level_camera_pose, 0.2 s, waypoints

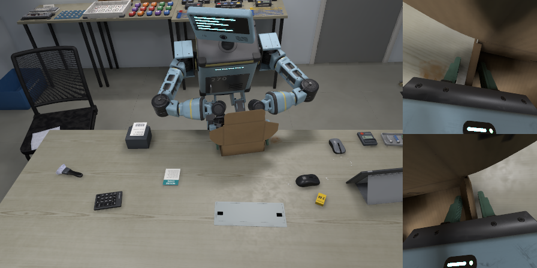R 37 1132 1174, 3 90 -43, -99 -3 -12, 35. L 255 1148 1199, 16 91 -39, -99 12 -12, 40. Base. Camera 1169, -4 66 75, 100 6 0
R509783544503590457401497488035 L564787550516591461401512488040 B500500500

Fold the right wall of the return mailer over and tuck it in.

R508785543496590457401490489016 L565791549517590460402513488040
